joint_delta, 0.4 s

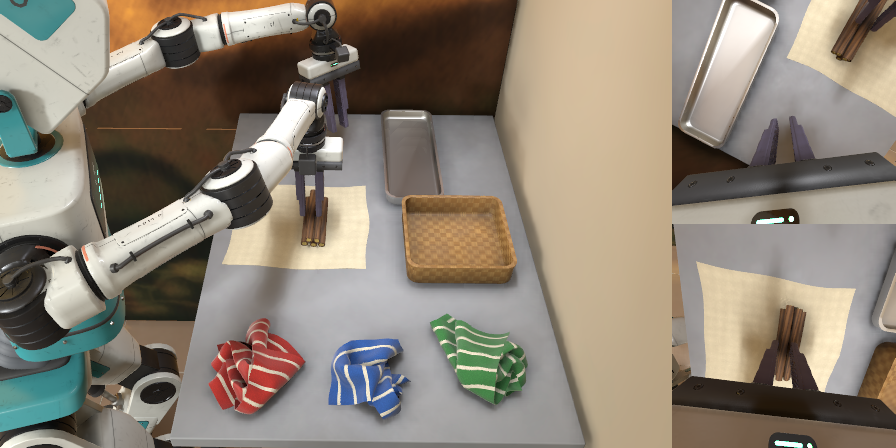R joints 102 -9 -106 50 -70 84 -12, 526 68 39, 0 -1 -100, 93 -36 0, 22. L joints 97 26 -89 37 -82 90 -63, 657 280 81, 10 -15 -98, -96 -27 -5, 21. Torso joints 301. Base. Camera 249 -898 938, 24 69 -68, 95 -32 0

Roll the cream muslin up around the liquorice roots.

R500500500500500500500508
